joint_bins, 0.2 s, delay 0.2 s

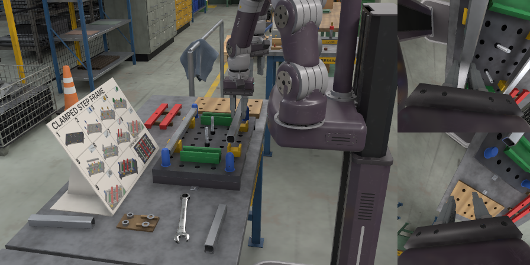R joints 48 -4 30 123 0 31 0, 232 -384 179, 0 0 -100, 75 67 0, 41. L joints -52 11 30 113 0 26 -38, 253 -57 130, 0 0 -100, 100 1 0, 25. Torso joints 728. Base. Camera 79 1240 643, 22 -89 -40, -97 -22 -3

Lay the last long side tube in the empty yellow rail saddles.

128 128 128 128 128 128 128 110 128 130 129 127 128 125 128 40 128 128 128 128
